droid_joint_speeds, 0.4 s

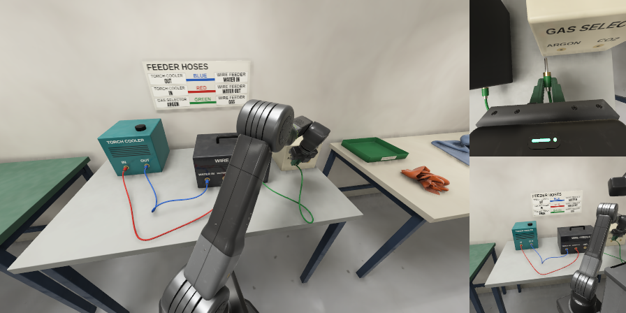R joints 60 43 57 19 64 -52, 395 -577 127, 40 -10 -91, -24 -97 0, 15. Torso joints 399. Base. Camera -87 -37 600, 77 -32 -55, -39 -92 0

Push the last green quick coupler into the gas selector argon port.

[0.07, 0.31, -0.20, 0.06, -0.09, -0.12, 1.00, 0.000, 0.000, 0.000, 0.000]
